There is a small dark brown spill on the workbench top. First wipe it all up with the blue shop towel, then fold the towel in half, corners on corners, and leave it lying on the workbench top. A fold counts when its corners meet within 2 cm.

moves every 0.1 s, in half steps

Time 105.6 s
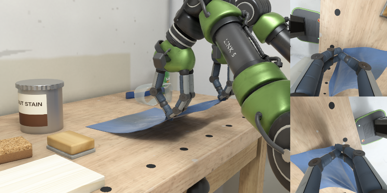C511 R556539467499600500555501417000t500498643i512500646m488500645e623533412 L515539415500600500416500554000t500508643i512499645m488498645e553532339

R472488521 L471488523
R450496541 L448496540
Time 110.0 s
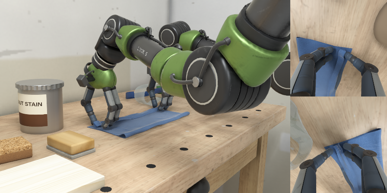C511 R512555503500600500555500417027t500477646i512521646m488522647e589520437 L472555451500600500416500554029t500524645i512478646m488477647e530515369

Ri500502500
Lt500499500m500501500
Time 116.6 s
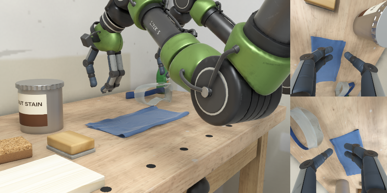C511 R518528502493600505555508417028t500477646i512522646m488522646e589519439 L473529448487599511419483556028t500523646i512478647m488478647e533518366

hold
hold
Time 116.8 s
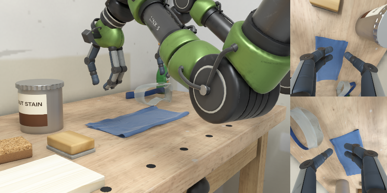C511 R518528502493600505555508417028t500477646i512522646m488522646e589519439 L474528447489599509418486556028t500523646i512478647m488478647e533518366

hold
hold
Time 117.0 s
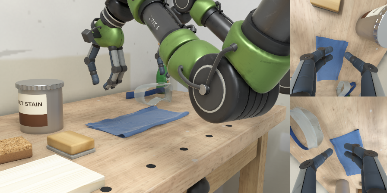C511 R518528502493600505555508417028t500477646i512522646m488522646e589519439 L474528446489599509418486556028t500523646i512478647m488478647e533518367

hold
hold
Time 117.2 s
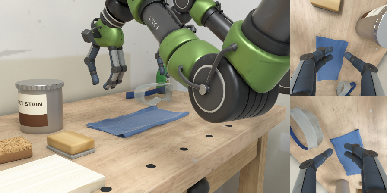C511 R518528502493600505555508417028t500477646i512522646m488522646e589519439 L474528447489599509418486556028t500523646i512478647m488478647e533517367

hold
hold
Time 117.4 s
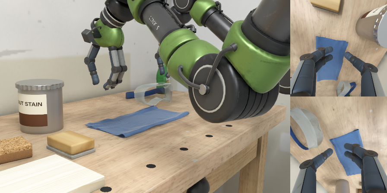C511 R518528502493600505555508417028t500477646i512522646m488522646e589519439 L474528447489599509418486556028t500523646i512478647m488478647e533517367

hold
hold
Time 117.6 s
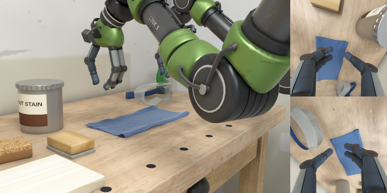C511 R518528502493600505555508417028t500477646i512522646m488522646e589519439 L474528447489599509418486556028t500523646i512478647m488478647e533517367

hold
hold
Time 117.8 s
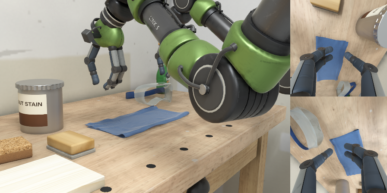C511 R518528502493600505555508417028t500477646i512522646m488522646e589519439 L474528447489599509418486556028t500523646i512478647m488478647e533517367

hold
hold
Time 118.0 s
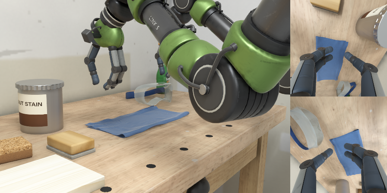C511 R518528502493600505555508417028t500477646i512522646m488522646e589519439 L474528447489599509418486556028t500523646i512478647m488478647e533517367

hold
hold
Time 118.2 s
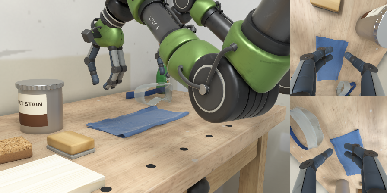C511 R518528502493600505555508417028t500477646i512522646m488522646e589519439 L474528447489599509418486556028t500523646i512478647m488478647e533517367

done
